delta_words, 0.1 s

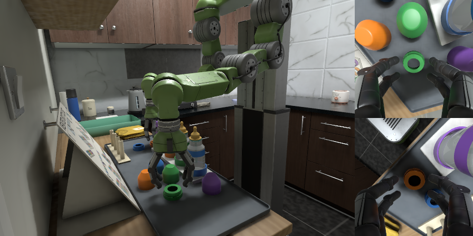R -125 300 963, 0 100 0, -23 0 -97, 56, tips 18 -36 147, 18 36 147, -18 37 147, -18 -37 147. L -30 301 537, 0 100 0, 100 0 3, 57, tips 18 37 146, 18 -36 146, -18 -36 147, -18 36 147. Base. Camera 354, -1 22 98, 100 5 0

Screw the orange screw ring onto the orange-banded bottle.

R down 14 near 1 tipaway 0 close 1t500500500i500500500m500500500r500500500 L right 0 open 1t500501500i500500500m500501500r500500500 B500500500
